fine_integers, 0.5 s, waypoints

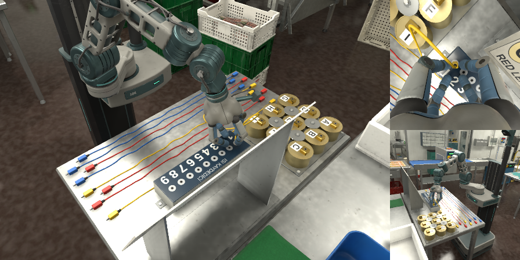R 616 56 76, 21 21 -96, 2 -98 -21, 31, tips 0 -25 158, 26 0 158, 0 25 157, -25 0 157. Base. Camera 1009 -427 717, -53 46 -71, 66 75 -1
61601,5573,7597,-29134,67,-3105,3084,0,-2511,15783,2572,0,15773,0,2473,15746,-2484,0,15730,0,0,0

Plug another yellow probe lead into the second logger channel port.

60400,2634,12751,-29361,-18,-2922,3090,0,-2526,15825,2596,0,15755,0,2480,15744,-2501,0,15704,1,0,-2
